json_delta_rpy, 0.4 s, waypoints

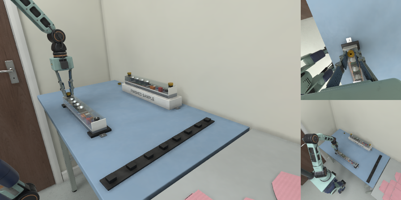R 414 196 82, 0 0 -100, 100 3 0, 24. Base. Camera 201 -825 355, 56 75 -34, 79 -61 -4

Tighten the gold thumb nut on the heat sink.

{"arm": {"position": {"x": 0.2, "y": 0.0, "z": 0.0}, "rotation": {"roll": 0.0, "pitch": 0.0, "yaw": -51.8}, "grip": 0.11}, "base": {"forward": 0.0, "left": 0.6, "turn_left": 0.0}}
